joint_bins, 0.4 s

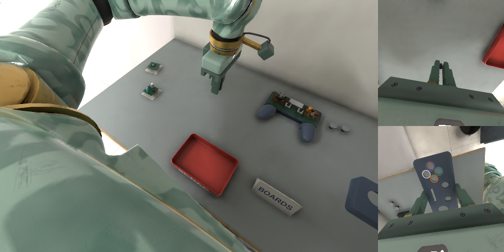R joints 117 54 -95 131 -112 109 -54, 385 -205 106, -1 1 -100, -100 -8 1, 65. L joints 100 51 -83 119 130 -116 24, 446 210 72, 1 0 -100, -99 -13 -1, 9. Torso joints 258. Base. Head 42 58. Camera 151 46 397, 39 35 -85, 67 -74 0

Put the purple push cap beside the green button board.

128 128 128 128 128 128 128 127 121 194 136 162 130 130 99 18 128 128 128 128 128 128
